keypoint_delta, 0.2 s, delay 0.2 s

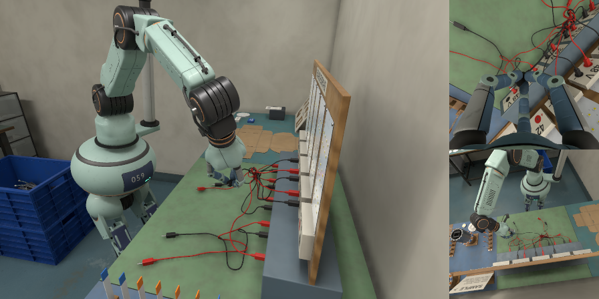R 14 336 574, 14 91 40, 98 -17 5, 7, tips 0 -12 145, 7 5 145, -12 7 146. Base. Camera 556, 0 40 92, 100 1 0

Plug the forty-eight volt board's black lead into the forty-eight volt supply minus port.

R510520477490493516500490520t500515492i474485474m523484484
